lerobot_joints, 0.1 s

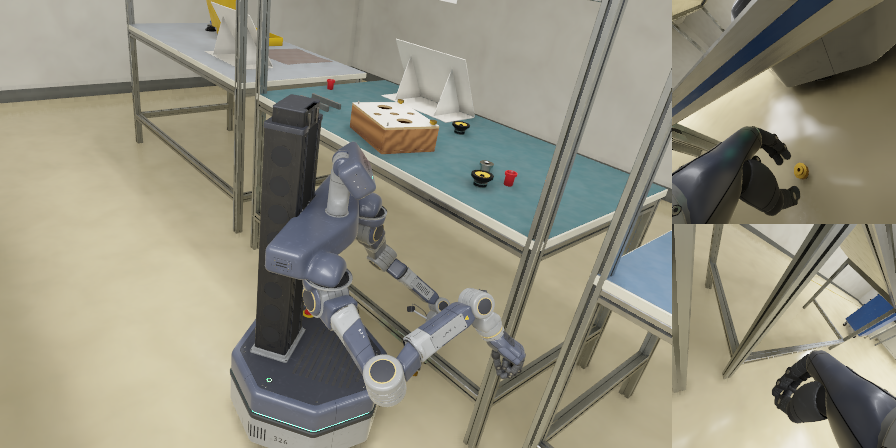R joints 41 85 -67 92 61 -85 40, 571 -170 526, 0 0 -100, 100 10 0, 0, tips 15 43 124, 24 50 125, 6 51 125, -10 41 60, -21 41 55. L joints 72 42 -100 48 93 -70 -122, 350 319 56, 0 0 -100, 9 100 0, 38, tips 15 -20 125, 24 -73 126, 6 -73 125, -10 -40 66, -22 -39 59. Torso joints 28. Base. Camera 372 -1350 1502, -21 85 -48, 95 30 10
{"right_j1.pos": 40.6, "right_j2.pos": 85.1, "right_j3.pos": -66.9, "right_j4.pos": 92.2, "right_j5.pos": 60.5, "right_j6.pos": -85.2, "right_j7.pos": 40.0, "right_grip.pos": 0, "right_thumb_x.pos": 15.1, "right_thumb_y.pos": 42.6, "right_thumb_z.pos": 123.7, "right_index_x.pos": 24.4, "right_index_y.pos": 50.5, "right_index_z.pos": 125.0, "right_middle_x.pos": 6.3, "right_middle_y.pos": 51.3, "right_middle_z.pos": 125.0, "right_ring_x.pos": -9.7, "right_ring_y.pos": 41.1, "right_ring_z.pos": 60.3, "right_little_x.pos": -21.4, "right_little_y.pos": 40.5, "right_little_z.pos": 54.9, "left_j1.pos": 72.3, "left_j2.pos": 42.2, "left_j3.pos": -99.6, "left_j4.pos": 48.1, "left_j5.pos": 93.0, "left_j6.pos": -69.7, "left_j7.pos": -122.2, "left_grip.pos": 40, "left_thumb_x.pos": 15.2, "left_thumb_y.pos": -20.0, "left_thumb_z.pos": 124.8, "left_index_x.pos": 23.6, "left_index_y.pos": -73.3, "left_index_z.pos": 125.8, "left_middle_x.pos": 6.3, "left_middle_y.pos": -73.1, "left_middle_z.pos": 125.4, "left_ring_x.pos": -9.8, "left_ring_y.pos": -40.3, "left_ring_z.pos": 65.7, "left_little_x.pos": -21.6, "left_little_y.pos": -39.3, "left_little_z.pos": 59.4, "t1.pos": 27.8, "forward.pos": 0.0, "left.pos": 0.0, "turn_left.pos": 0.0}

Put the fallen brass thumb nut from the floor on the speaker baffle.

{"right_j1.pos": 40.6, "right_j2.pos": 85.1, "right_j3.pos": -66.9, "right_j4.pos": 92.2, "right_j5.pos": 60.5, "right_j6.pos": -85.2, "right_j7.pos": 40.0, "right_grip.pos": 0, "right_thumb_x.pos": 15.7, "right_thumb_y.pos": 45.7, "right_thumb_z.pos": 122.7, "right_index_x.pos": 23.7, "right_index_y.pos": 48.5, "right_index_z.pos": 124.3, "right_middle_x.pos": 6.1, "right_middle_y.pos": 49.5, "right_middle_z.pos": 124.2, "right_ring_x.pos": -9.7, "right_ring_y.pos": 41.1, "right_ring_z.pos": 60.3, "right_little_x.pos": -21.4, "right_little_y.pos": 40.5, "right_little_z.pos": 54.9, "left_j1.pos": 71.9, "left_j2.pos": 41.8, "left_j3.pos": -99.2, "left_j4.pos": 47.1, "left_j5.pos": 93.1, "left_j6.pos": -69.6, "left_j7.pos": -123.0, "left_grip.pos": 39, "left_thumb_x.pos": 15.3, "left_thumb_y.pos": -20.4, "left_thumb_z.pos": 124.9, "left_index_x.pos": 23.9, "left_index_y.pos": -74.2, "left_index_z.pos": 126.0, "left_middle_x.pos": 6.1, "left_middle_y.pos": -72.6, "left_middle_z.pos": 126.0, "left_ring_x.pos": -9.9, "left_ring_y.pos": -41.0, "left_ring_z.pos": 65.0, "left_little_x.pos": -21.3, "left_little_y.pos": -39.3, "left_little_z.pos": 59.4, "t1.pos": 27.8, "forward.pos": 0.0, "left.pos": 0.0, "turn_left.pos": 0.0}
